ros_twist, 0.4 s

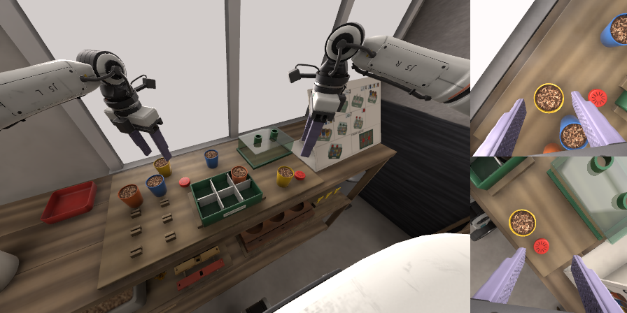R 418 -388 950, 0 0 -100, 74 -67 0, 70. L 606 48 913, 10 -10 -99, -67 -74 0, 70. Base. Camera 147 -33 1245, 69 -29 -66, -39 -92 0

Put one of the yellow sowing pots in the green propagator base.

right_twist: {linear: {x: 0.000, y: 0.000, z: 0.000}, angular: {x: 0.00, y: 0.00, z: 0.00}}
right_gripper: {position: 0.070}
left_twist: {linear: {x: 0.002, y: 0.000, z: -0.067}, angular: {x: 0.00, y: 0.00, z: 0.00}}
left_gripper: {position: 0.070}
cmd_vel: {linear: {x: 0.000, y: 0.000}, angular: {z: 0.000}}
